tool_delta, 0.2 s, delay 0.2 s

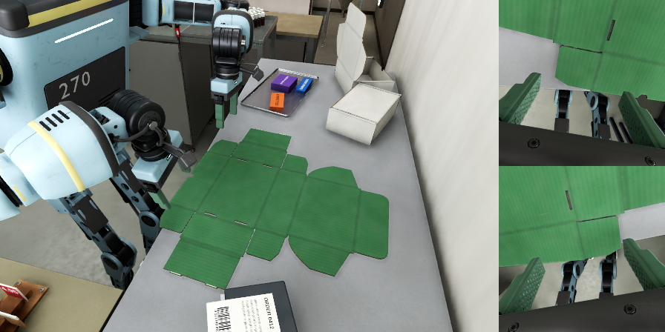R -159 482 493, 13 97 19, -31 22 -92, 90. L -61 488 785, -4 99 -11, -33 -12 -94, 89. Base. Camera 600, 1 65 76, 100 -1 0

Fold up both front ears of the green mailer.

R494504502490494503500 L500500500 B500500500
